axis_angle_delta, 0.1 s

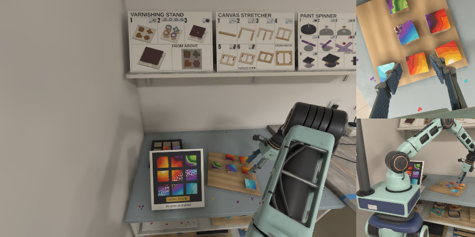R 490 -328 954, 13 32 -94, 93 -38 0, 68. Base. Camera 9 127 1586, 85 -8 -52, -9 -100 0

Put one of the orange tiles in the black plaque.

position: 0.1 0.2 -2.0; rotation: -0.01 0.00 -1.00 0.5
base: 0.0 0.0 0.0
